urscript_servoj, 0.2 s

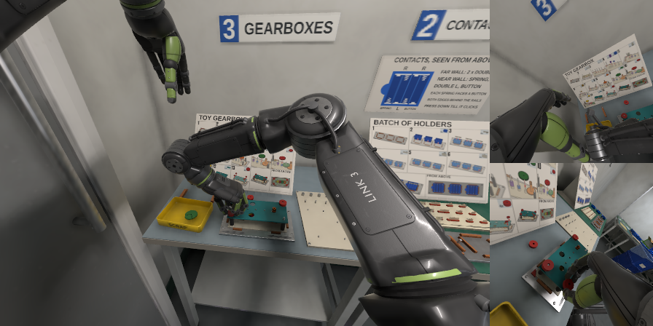R joints 119 13 -125 83 114 -107 165, 471 -165 63, -1 -2 -100, -35 -94 3, 16, tips 14 31 124, 24 62 125, 6 63 125, -10 43 56, -22 42 51. L joints 132 -10 -82 32 96 -92 27, 523 -81 390, -1 0 -100, -94 34 1, 96, tips 15 12 123, 21 -106 124, 4 -106 125, -13 -107 121, -28 -104 102. Torso joints 259. Base. Camera 105 -38 445, 79 -37 -50, -42 -91 0
servoj([2.0710, 0.2274, -2.1794, 1.4431, 1.9903, -1.8654, 2.8880]) # right
rq_move(211) # right
set_thumb([0.014, 0.031, 0.124]) # right
set_index([0.024, 0.062, 0.125]) # right
set_middle([0.006, 0.063, 0.125]) # right
set_ring([-0.010, 0.043, 0.056]) # right
set_little([-0.022, 0.042, 0.051]) # right
servoj([2.3011, -0.1689, -1.4241, 0.5556, 1.6799, -1.5998, 0.4695]) # left
rq_move(0) # left
set_thumb([0.015, 0.012, 0.123]) # left
set_index([0.021, -0.106, 0.124]) # left
set_middle([0.004, -0.106, 0.125]) # left
set_ring([-0.013, -0.107, 0.121]) # left
set_little([-0.028, -0.104, 0.102]) # left
set_torso([0.259])
set_base([0.000, 0.000, 0.0000])

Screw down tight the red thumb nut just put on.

servoj([2.0517, 0.2159, -2.1909, 1.3622, 2.0770, -1.8984, 2.9938]) # right
rq_move(250) # right
set_thumb([0.016, 0.047, 0.119]) # right
set_index([0.022, 0.054, 0.123]) # right
set_middle([0.005, 0.055, 0.122]) # right
servoj([2.3019, -0.1686, -1.4238, 0.5562, 1.6802, -1.6003, 0.4702]) # left
set_ring([-0.013, -0.106, 0.121]) # left
set_little([-0.028, -0.103, 0.103]) # left
set_base([0.000, 0.000, -0.0003])
